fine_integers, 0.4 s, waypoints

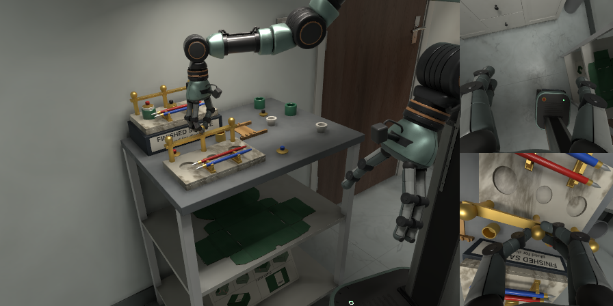R 592 -356 107, 3 2 -100, 80 59 4, 13, tips 0 -15 145, 12 14 146, -12 16 146. L 431 241 172, 42 0 -91, 0 -100 0, 126, tips 0 75 145, 12 -74 147, -12 -74 147. Base. Camera 782 636 534, -24 -85 -46, -95 30 -6
59158,-35602,10734,14073,27884,545,1302,0,-1510,14499,1151,1427,14628,-1151,1577,14588,43064,24097,17154,30651,-2,6748,12610,0,7514,14544,1151,-7408,14653,-1152,-7408,14653,0,0,0

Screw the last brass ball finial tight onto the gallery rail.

59122,-35462,10515,25010,18515,366,0,0,-142,13920,1151,345,14239,-1151,289,14100,43078,24067,17162,30650,-1,6741,12610,0,7516,14543,1151,-7410,14652,-1152,-7410,14652,-2,5,-3
